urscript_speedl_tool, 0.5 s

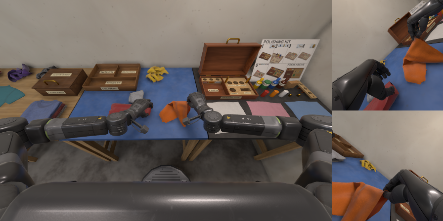R 133 496 413, -12 82 56, -17 -58 80, 0, tips 14 39 125, 19 52 126, 4 48 126, -13 47 122, -28 49 109. L -97 508 357, 18 90 38, -38 43 -82, 32, tips 15 -23 124, 21 -70 126, 4 -70 125, -13 -70 122, -27 -72 109. Base. Head 0 54. Camera 624, 0 82 58, 100 0 0

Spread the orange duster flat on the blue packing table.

speedl(in_tool([0.000, 0.000, 0.000, 0.00, 0.00, 0.00]), a=5) # right
rq_move(253) # right
set_thumb([0.000, 0.000, 0.000]) # right
set_index([0.000, 0.000, 0.000]) # right
set_middle([0.000, 0.000, 0.000]) # right
set_ring([0.000, 0.000, 0.000]) # right
set_little([0.000, 0.000, 0.000]) # right
speedl(in_tool([0.000, 0.000, 0.000, 0.00, 0.00, 0.00]), a=5) # left
rq_move(170) # left
set_thumb([0.000, 0.000, 0.000]) # left
set_index([0.000, 0.000, 0.000]) # left
set_middle([0.000, 0.000, 0.000]) # left
set_ring([0.000, 0.000, 0.000]) # left
set_little([0.000, 0.000, 0.000]) # left
set_base([0.000, 0.000, 0.000])
set_head([0.00, 0.00])
